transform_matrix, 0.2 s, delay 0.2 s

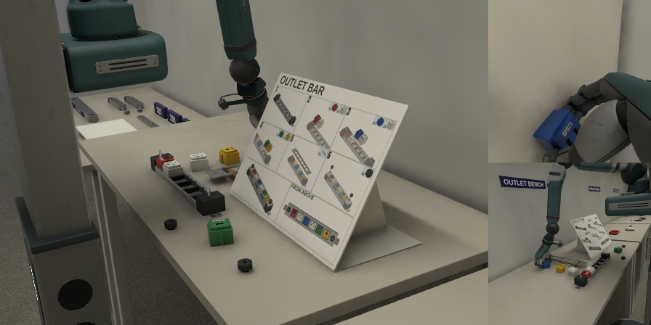R 511 233 877, 16 -35 -92, 48 84 -24, 50, tips 16 13 125, 24 78 126, 6 77 125. Base. Camera -200 -1091 1343, 41 85 -32, 89 -45 -6
matrix: -0.863 0.481 0.156 0.511 0.406 0.842 -0.354 0.233 -0.302 -0.242 -0.922 0.877; gripper: 0.050; thumb: 0.016 0.013 0.125; index: 0.024 0.078 0.126; middle: 0.006 0.077 0.125
base: 0.000 0.000 0.000

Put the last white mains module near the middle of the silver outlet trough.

matrix: -0.863 0.481 0.156 0.512 0.406 0.842 -0.354 0.233 -0.302 -0.242 -0.922 0.890; gripper: 0.065; thumb: 0.016 0.007 0.125; index: 0.024 0.087 0.126; middle: 0.006 0.087 0.125
